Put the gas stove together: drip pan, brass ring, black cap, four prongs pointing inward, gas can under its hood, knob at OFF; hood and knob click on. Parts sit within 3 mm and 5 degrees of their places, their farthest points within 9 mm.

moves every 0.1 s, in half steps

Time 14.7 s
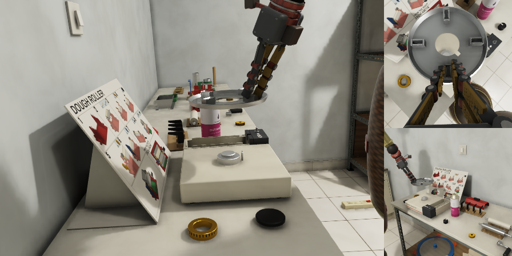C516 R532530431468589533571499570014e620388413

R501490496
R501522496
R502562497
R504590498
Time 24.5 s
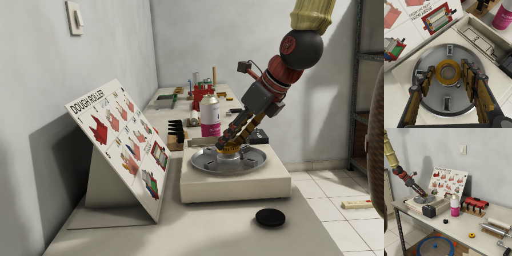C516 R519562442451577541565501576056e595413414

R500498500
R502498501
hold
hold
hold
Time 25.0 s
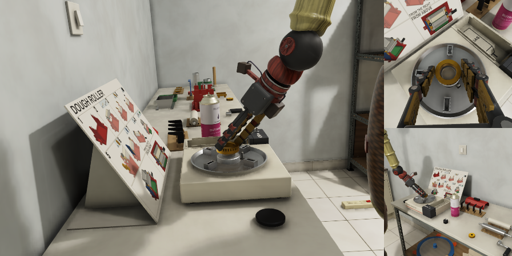C516 R519562442451577541565501576056e594414414

R502504501500502500500
R502512501
R503516500
R503514500500500500513
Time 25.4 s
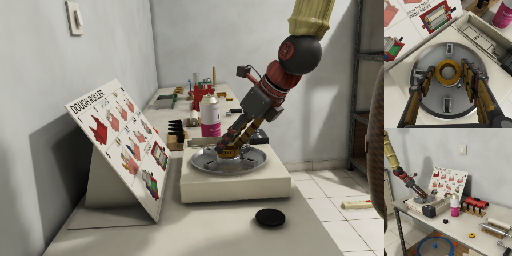C516 R519564443451577542566500575057e593416414

R503508500
hold
hold
hold
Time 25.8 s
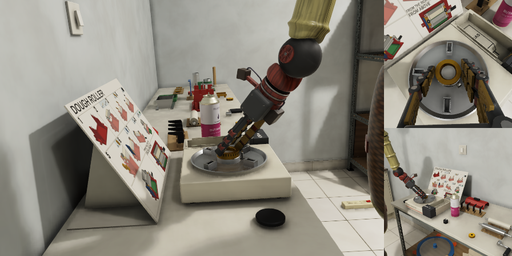C516 R519566442452577542566500575059e592417414

hold
hold
hold
hold
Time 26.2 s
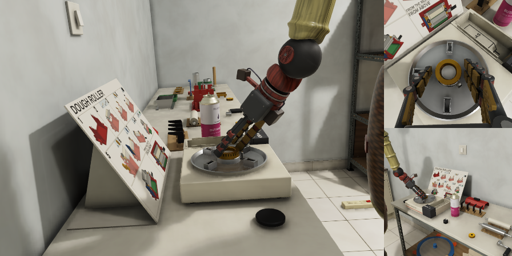C516 R519566442451577542566500576070e592417414

hold
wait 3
R504496501
hold
hold
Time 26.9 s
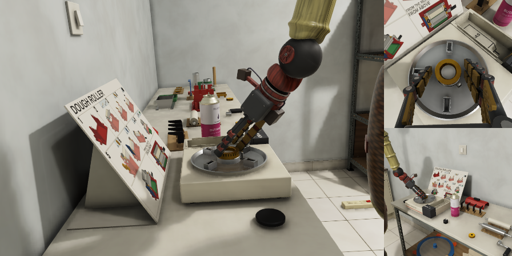C516 R519566442451577542566500576070e592417414

hold
R503478500
R504462495500498500505
R512460469498494496500
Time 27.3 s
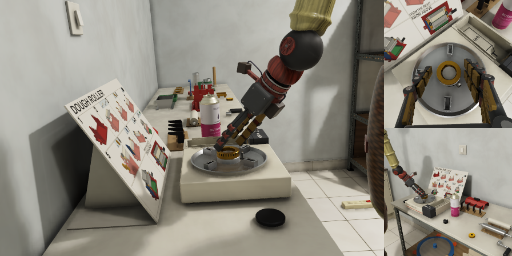C516 R519562442451577542565500576070e594413414

R522470439495490494500
R528482415495488494500
R533494402495486491500
R535500396493486489500
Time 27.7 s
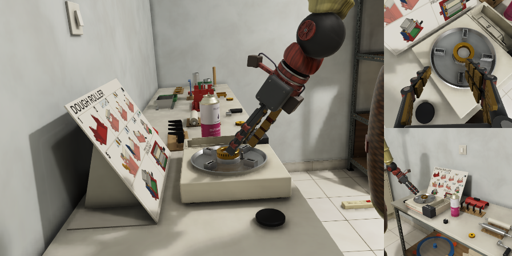C516 R525558422452581534557500582075e597407407

R534502395493484489500
R534514397493484489500
R532526403493484489500
R528546425493484489500e469524461
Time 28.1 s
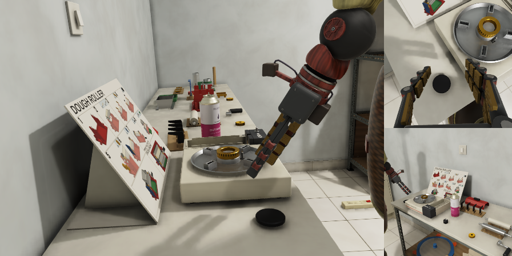C516 R531563400455586525548499588075e596405397

R519558449492486491500e466536469
R512554471495492494500
R510538487497496498500
R505516496
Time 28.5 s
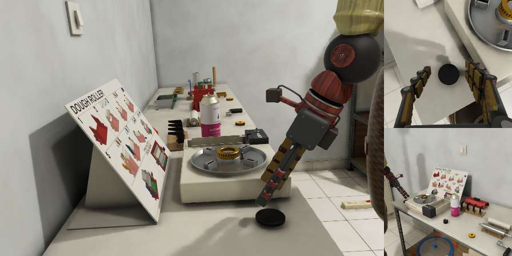C516 R533573394457588521543500590075e591412393

hold
hold
R503514500498500499500
R503530500
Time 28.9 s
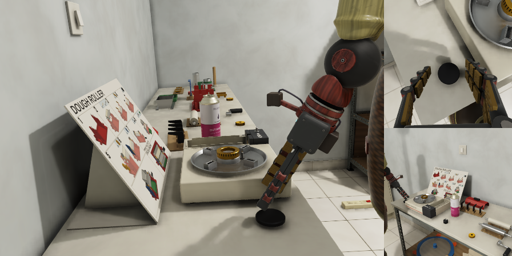C516 R533576394457588520543500590075e591414393

R506538499
R504536498500500500500
R506532502
R506524502
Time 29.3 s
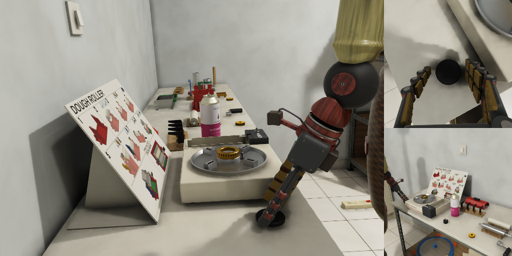C516 R534584394458588520543500590075e588422391

R504510501
hold
R502496501
R502498501498500499476
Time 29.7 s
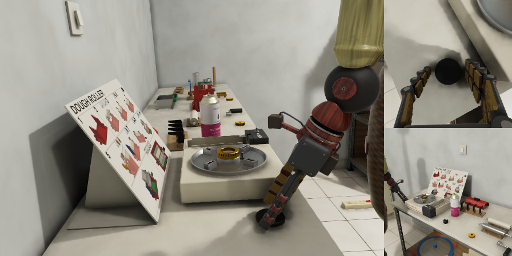C516 R534585394458588520543500590075e588423391

hold
R502496501
hold
hold
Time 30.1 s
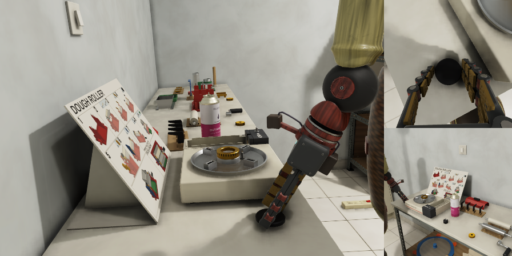C516 R534585394458589520543500590060e588423392

hold
hold
hold
R502498501500500500492
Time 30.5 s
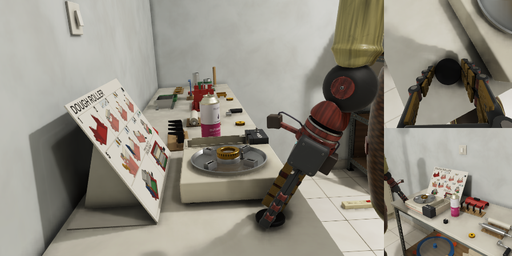C516 R534585394458589520543500590057e588423392

hold
hold
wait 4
R502480501
R501462506500504500500
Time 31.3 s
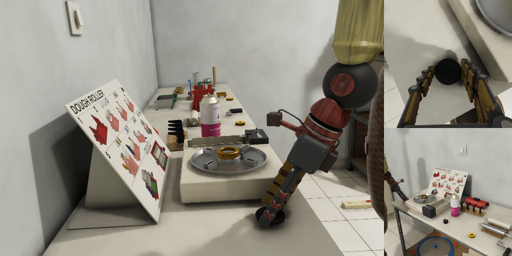C516 R534583394458589520543500590057e588422392

R498448516500514500500
R494440524502524501500
R491430531502532501500
R490428535500536500500
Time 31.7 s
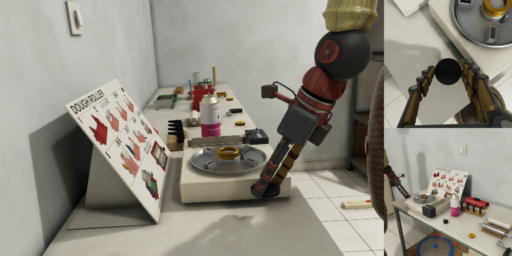C516 R532570400463589527559501580057e588411393

R488432541500536500500
R484438546502536501500
R484450551503536500500
R483460558501536498500
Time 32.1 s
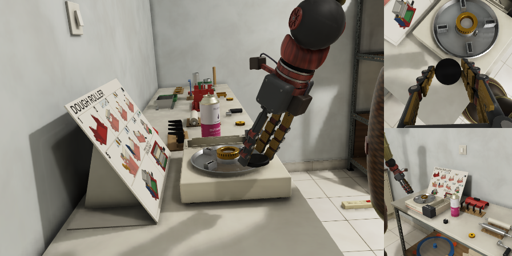C516 R529558410471589535578500562057e585400396

R481470564500538500500
R480478568502538501500
R478486571502536501500
R475492574502534501500
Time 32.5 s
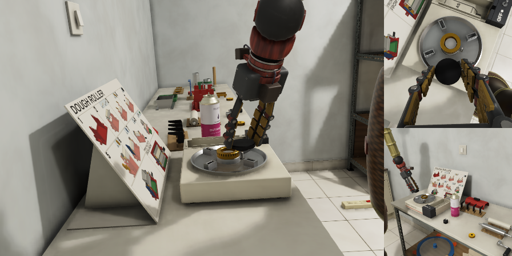C516 R524555425482589541592501538057e579398402

R475496577502536501500
R478500574502536501500
R481504564500532500500
R485508552500526500500
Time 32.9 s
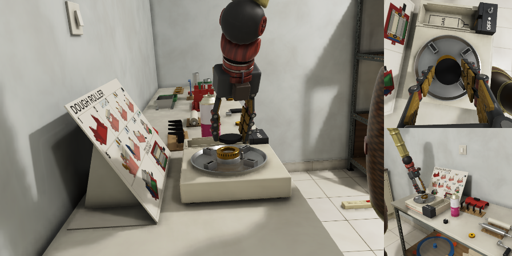C516 R519556440494589544599500514057e571400410

R491514531502516501500
R497518513502508501500
R503512502502504501500
hold
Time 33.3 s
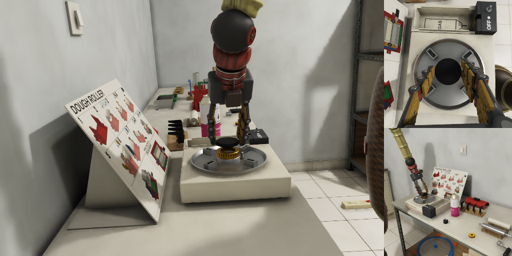C516 R517560443496589545600500508057e567404413

hold
hold
R503502500
R504508498
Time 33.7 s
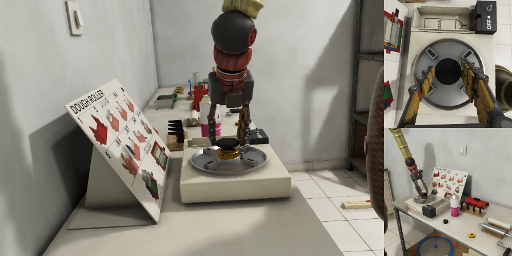C516 R518561443496589545600500508057e566405413

R504512498
R503510500
R502508501
R502510501502500501515
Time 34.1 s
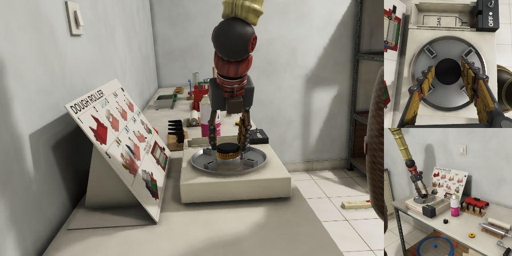C516 R518564442496589545600500508057e565407412

hold
hold
hold
hold
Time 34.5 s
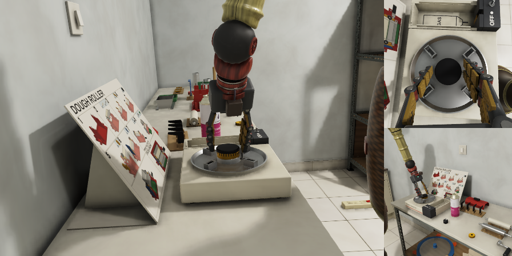C516 R517565442496589546600500508071e564408412

hold
hold
hold
R503480502
R501464506497502500460
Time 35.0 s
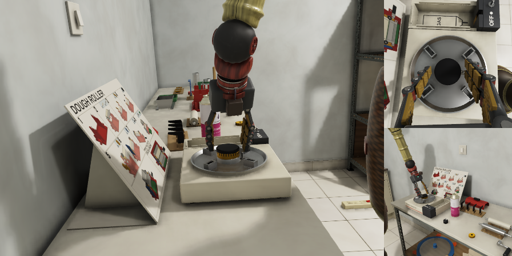C516 R518563443496589546600500508072e565407412

R493462522496514502460
R485474542495524504460
R480486558493530502500
R474492569494534505460
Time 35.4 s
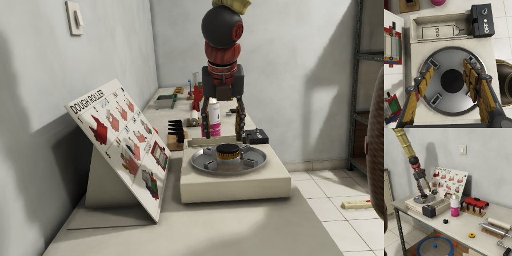C516 R515558450501591543600502492061e565404418

R472496572492536507461
R474496573492536507500
R475496572494534505500
R475496572495534506500
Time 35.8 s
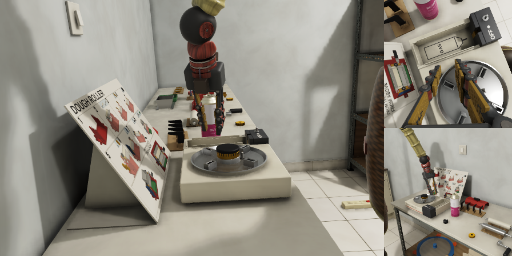C516 R509558466508593536594505466025e561407430

R472496572494534508500
R474496573492536507500
R474498573492534507500
R474498573495534506500
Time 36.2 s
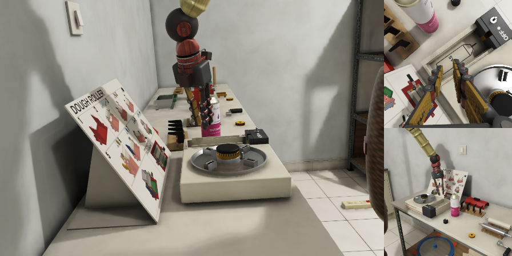C516 R503558480512595528583506445022e558412442

R474496573495534506500
R472496572494536508500
R472498572492536507500
R474498573492534507500
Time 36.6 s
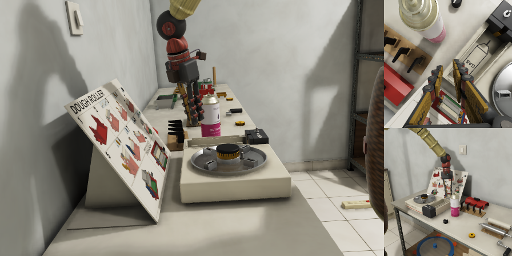C516 R496558498514597519563506422022e556419453

R474496573494534508500
R474496573495534506500
R473498570495534506500
R473502570494534508500
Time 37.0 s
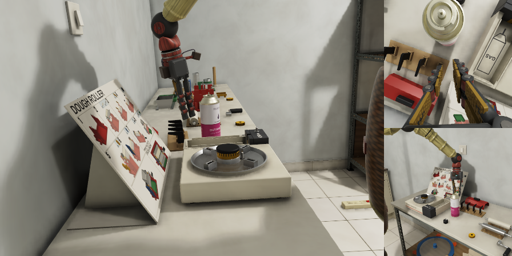C516 R491558512514598511543504410022e554428464

R474504569494536508500
R477510563495534506500
R482522549497530508500
R487532536498526506500
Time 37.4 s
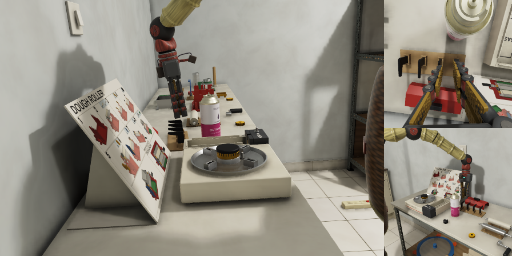C516 R484561528511599502516500401022e553440474

R492532519499518504500
R497526508502510504500
R502514501
hold
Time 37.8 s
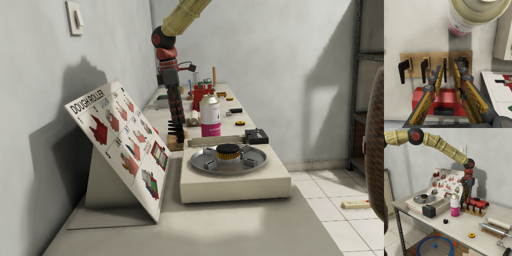C516 R483567531509600501507500400022e552446476

hold
hold
hold
hold
R501496496
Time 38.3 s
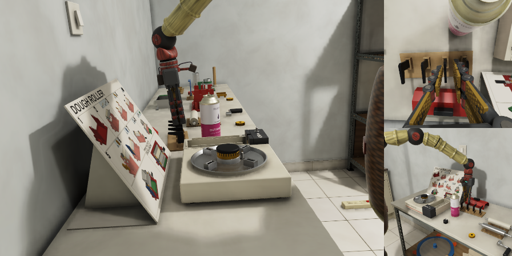C516 R483567531508600501507501400022e552446476

hold
hold
hold
R500506503
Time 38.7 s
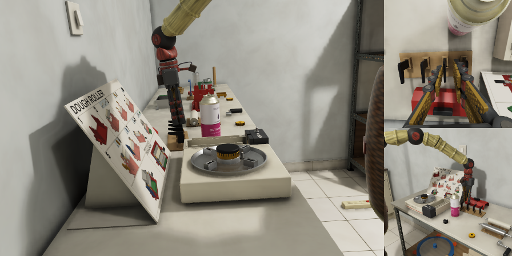C516 R483567531508600501507501400022e552446476

R498518509498502499500
R498526509
R498526506
R500524503
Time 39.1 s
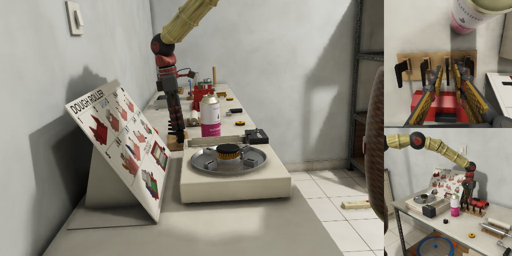C516 R482574533509600500506500400022e551453478

R503520500
R505520496
R502516497
R501508498
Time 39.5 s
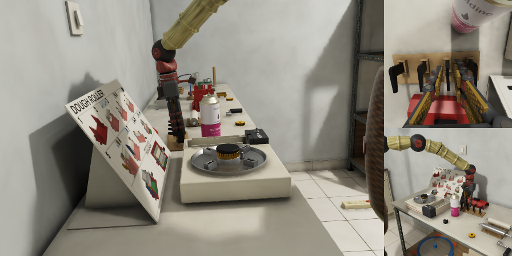C516 R482578533509600500506500400022e551457478

hold
hold
R502496497500500500478
hold
hold
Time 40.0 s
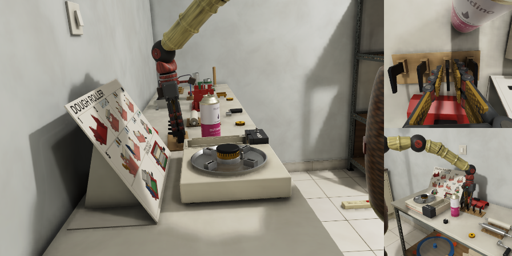C516 R482578533509600500506500400021e551457478

hold
hold
hold
hold
